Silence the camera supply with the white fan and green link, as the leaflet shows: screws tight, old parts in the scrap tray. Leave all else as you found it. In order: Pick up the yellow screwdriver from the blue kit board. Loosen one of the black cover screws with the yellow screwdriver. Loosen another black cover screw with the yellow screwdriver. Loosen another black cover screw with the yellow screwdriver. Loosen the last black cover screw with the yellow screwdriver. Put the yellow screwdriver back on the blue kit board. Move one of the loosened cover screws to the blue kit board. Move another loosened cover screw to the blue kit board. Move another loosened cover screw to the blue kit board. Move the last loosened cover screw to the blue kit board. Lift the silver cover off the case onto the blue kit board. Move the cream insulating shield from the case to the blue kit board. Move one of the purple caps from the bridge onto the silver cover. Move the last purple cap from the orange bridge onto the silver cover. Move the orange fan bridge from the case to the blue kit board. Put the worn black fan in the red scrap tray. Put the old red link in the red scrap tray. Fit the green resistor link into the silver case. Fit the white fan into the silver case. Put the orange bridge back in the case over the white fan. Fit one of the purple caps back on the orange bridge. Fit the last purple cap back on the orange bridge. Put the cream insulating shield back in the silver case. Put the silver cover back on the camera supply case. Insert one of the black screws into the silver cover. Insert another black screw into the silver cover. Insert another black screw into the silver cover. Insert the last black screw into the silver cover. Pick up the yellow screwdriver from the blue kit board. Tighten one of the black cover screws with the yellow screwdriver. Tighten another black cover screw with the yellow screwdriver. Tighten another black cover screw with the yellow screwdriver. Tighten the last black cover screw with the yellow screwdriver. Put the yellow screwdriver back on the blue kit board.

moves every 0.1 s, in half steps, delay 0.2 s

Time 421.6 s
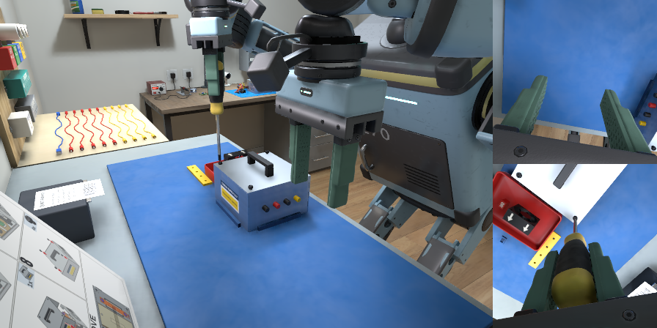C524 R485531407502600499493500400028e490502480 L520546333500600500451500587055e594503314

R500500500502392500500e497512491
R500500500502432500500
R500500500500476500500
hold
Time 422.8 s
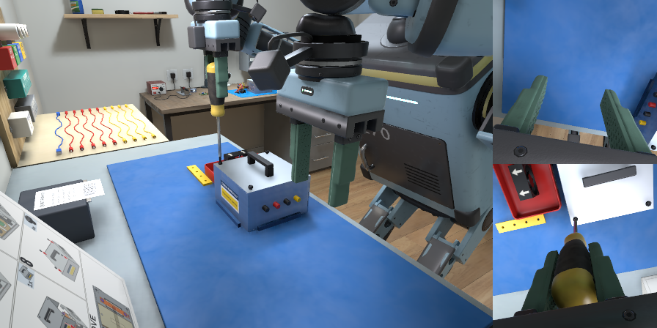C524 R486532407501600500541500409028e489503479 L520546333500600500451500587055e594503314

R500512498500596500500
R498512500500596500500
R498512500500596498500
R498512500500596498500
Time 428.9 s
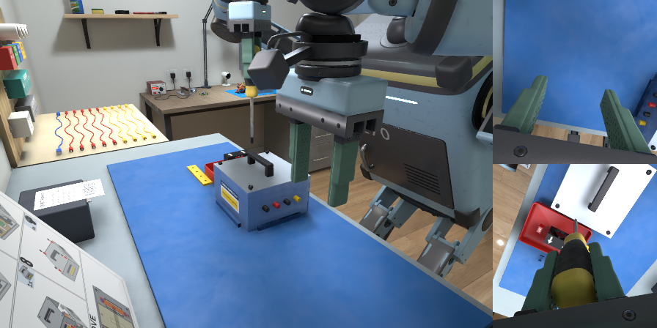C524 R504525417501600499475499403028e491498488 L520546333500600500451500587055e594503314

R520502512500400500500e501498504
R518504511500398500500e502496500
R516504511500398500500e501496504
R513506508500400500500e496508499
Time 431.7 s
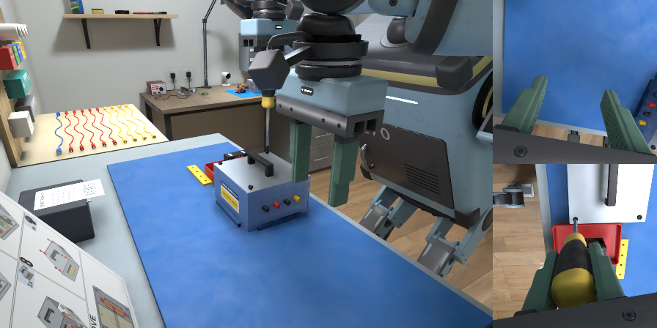C524 R512532421501600497417499444028e499483498 L520546333500600500451500587055e594503314

R498510500500612498500e502498498
R498510500500610500500e498502498
R500510500500612500500e499502496
R500510500500616500500e499500496
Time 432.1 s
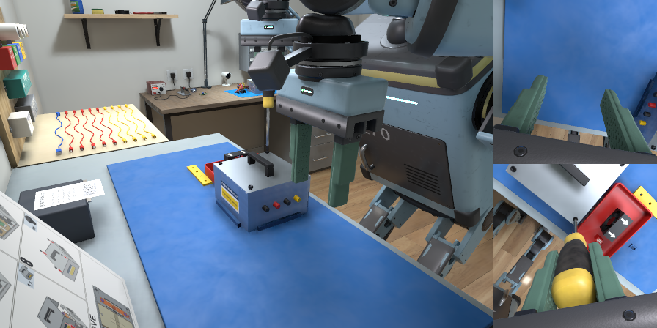C524 R511532421499600497403500526028e503480499 L520546333500600500451500587055e594503314

R498510500500616500500e499500496
R498510500500616498500e497502493
R498510500500616500500e497502493
R500510500500616500500e499502494
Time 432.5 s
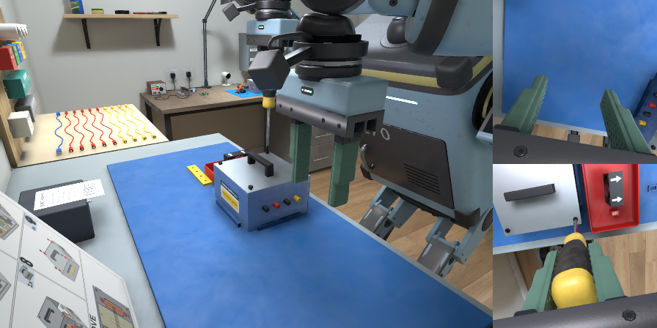C524 R511532421497600498457500590028e503479498 L520546333500600500451500587055e594503314

R500510502500616500500e499502496
R500510502500614500500e499502496
R500510500500578500500e497502495
R498510500500532498500
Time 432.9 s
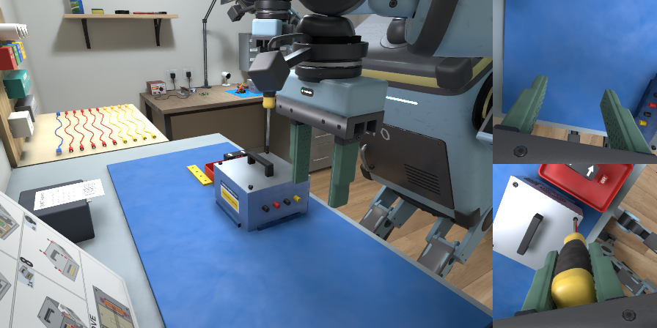C524 R511532421497600500541501591028e503479497 L520546333500600500451500587055e594503314

R498510500
hold
hold
R500502500
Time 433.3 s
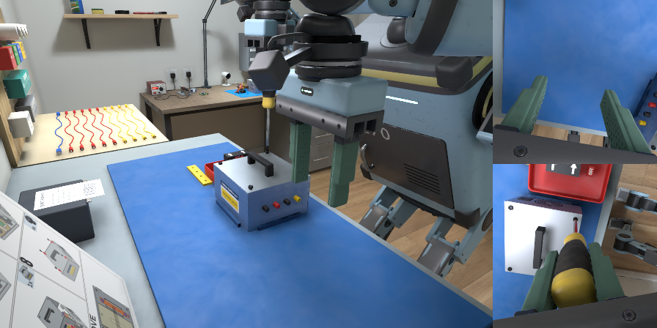C524 R511532421497600501562501578028e503479497 L520546333500600500451500587055e594503314

R500492500500496500500e494506499
R500490500500460500500
R500494500500414500500
R500498500500390500500
R498498498500384500500
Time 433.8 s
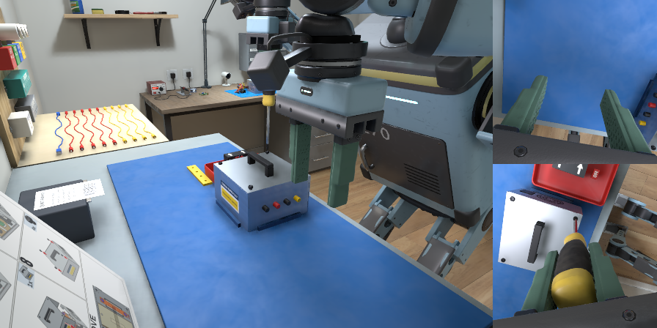C524 R511531421497600500543501590028e501481496 L520546333500600500451500587055e594503314

R500500498500382500500e479532494
R500500500500382500500
R500498500500384500500
R500500500500384500500e481532491
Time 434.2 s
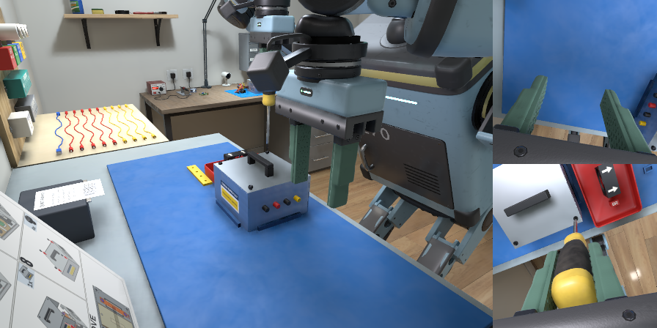C524 R511530421497600498457500590028e496489495 L520546333500600500451500587055e594503314

R500500498500384500500
R502500498500384500500
R502500500500382500500e486528487
R502500500502382500500
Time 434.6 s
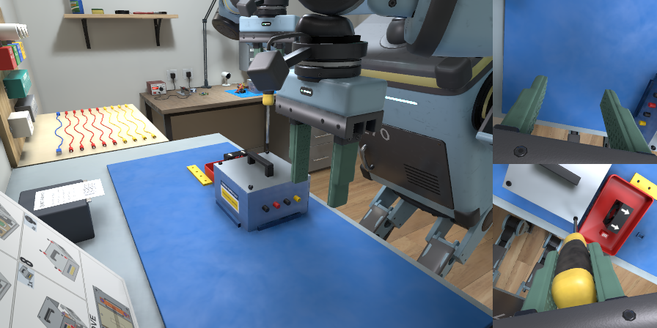C524 R511530421499600497403500524028e491496494 L520546333500600500451500587055e594503314

R500500500500384500500
R500502500500384500500
R500500502500382500500e491528482
R500500500500382500500
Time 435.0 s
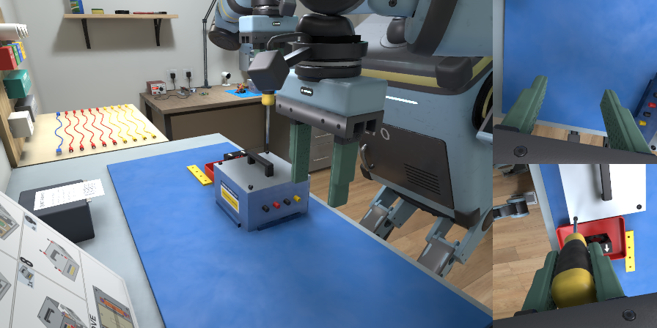C524 R511530421501600497421499439028e488503490 L520546333500600500451500587055e594503314

R502500500500384500500
R500500500500384500500e493526479
R500500502500384500500e498512486
R500500502500386500500e501500494
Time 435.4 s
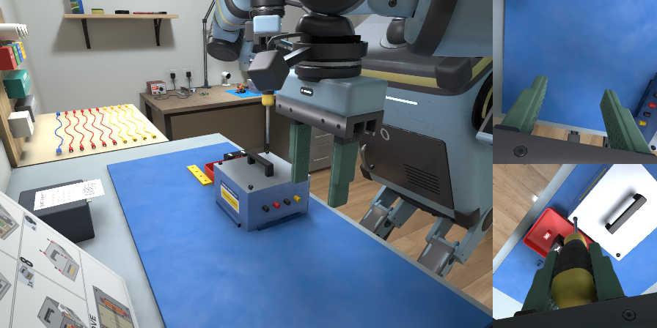C524 R512530421502600499498499400028e486510486 L520546333500600500451500587055e594503314

R500498502500388502500e503494496
R500498500500390502500e502492498
R500500500502418500500e502492498
R500500500500464500500
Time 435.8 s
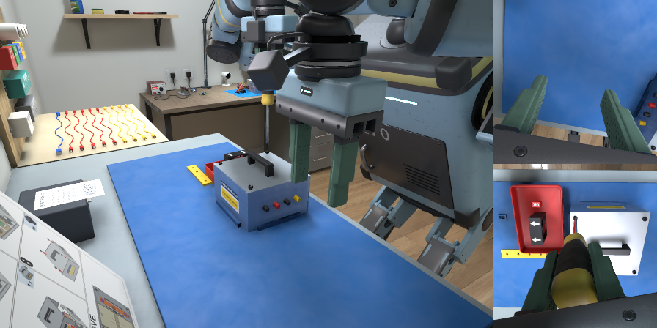C524 R511530421501600501575500433028e486511484 L520546333500600500451500587055e594503314

R500500500500492500500
hold
hold
R500506500
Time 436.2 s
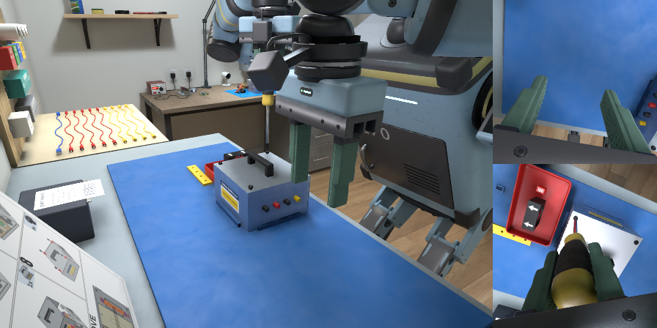C524 R511530421500600502590501456028e486510484 L520546333500600500451500587055e594503314

R502516500e498502510
R502516500500530500500e501490516
R500508500500578500500e505478519
R500508500500608500500e505480519
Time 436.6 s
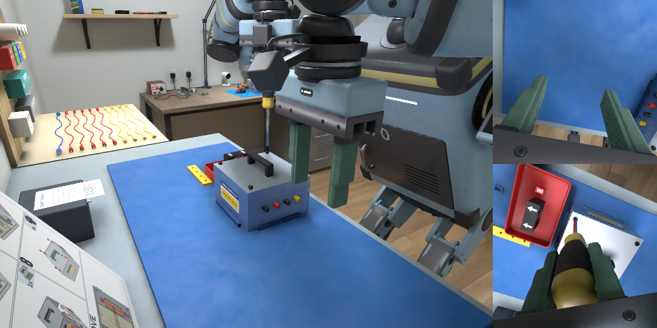C524 R512532421500600502588501453029e486511485 L520546333500600500451500587055e594503314

R500508500500618498500e507478519
R500508498500618498500e509474522
R500508498500618500500e511470520
R500508500500618500500e511472518
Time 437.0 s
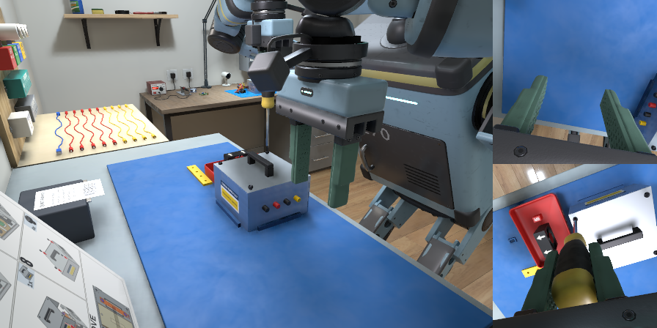C524 R512532421502600500527499404028e487505489 L520546333500600500451500587055e594503314

R498508500500618498500e511476518
R498508500500620498500e513474516
R500508500500620500500e516470515
R500508500502618500500e516470513
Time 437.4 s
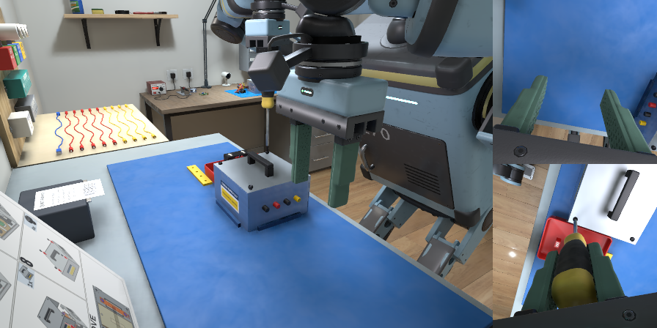C524 R511532421502600498442499418028e490499493 L520546333500600500451500587055e594503314

R500508500502618500500e517470509
R500508500500618498500e519468509
R500508500500618498500e521468508
R500508500500618500500e523468506
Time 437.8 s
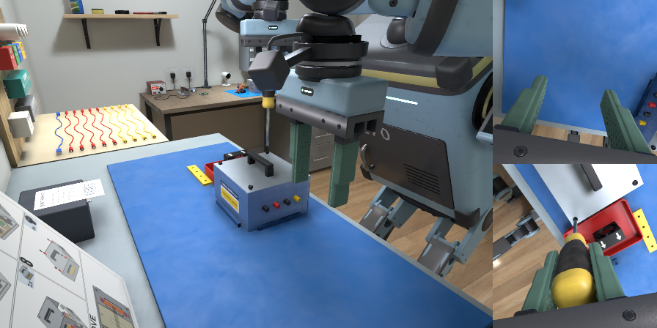C524 R511532421500600497401499483028e494492496 L520546333500600500451500587055e594503314

R500508500500618500500e526466504 L500500500
R500508500500618498500e526466502
R500508500500616498500
R500508500500614500500e517480497
